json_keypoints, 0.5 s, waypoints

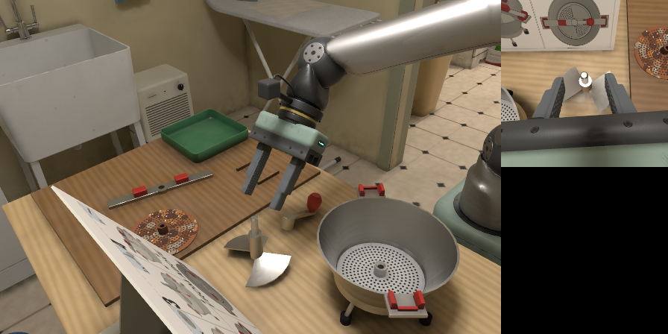R 547 -181 991, 67 8 -74, 12 -99 0, 50. Camera 861 205 1390, -50 -65 -57, -77 64 -7
{"arm": {"points": [467.1, -190.9, 1079.6, 543.1, -146.7, 990.8, 551.2, -216.1, 990.7]}}

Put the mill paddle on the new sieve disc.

{"arm": {"points": [490.7, -186.7, 1034.3, 568.2, -154.5, 945.4, 573.3, -201.1, 945.4]}}
